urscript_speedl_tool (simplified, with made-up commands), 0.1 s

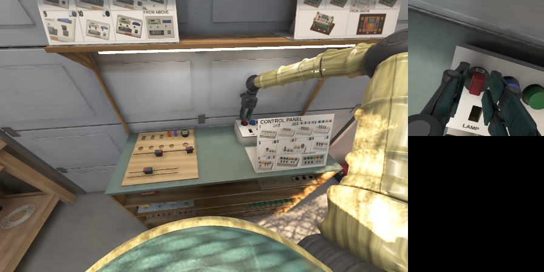R 276 546 750, -1 100 0, 99 1 10, 30. Base. Head -10 44. Camera 1519, 0 69 72, 100 0 0

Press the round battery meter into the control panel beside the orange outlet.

speedl(in_tool([-0.011, -0.197, -0.017, 0.00, 0.00, 0.00]), a=5)
rq_move(186)
set_base([0.000, 0.000, 0.00])
set_head([0.00, 0.00])
